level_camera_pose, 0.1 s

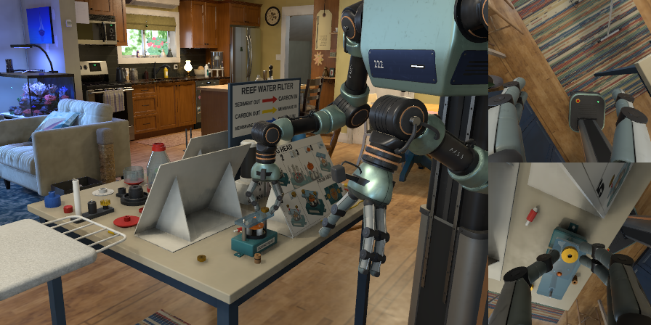R 68 472 1282, 0 100 1, 97 0 -23, 29, tips 0 -24 146, 12 22 147, -12 22 147. L 177 324 689, -33 94 -10, -31 0 95, 126, tips 0 75 145, 12 -74 147, -12 -74 147. Base. Camera 1386, 0 25 97, 100 -1 0
R517618570500600501597500477029t500500500i500500500m500500500 L544581422467594490469500595126t500500500i500500500m500500500 B500500500

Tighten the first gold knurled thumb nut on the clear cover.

R517618570500600500598500480029
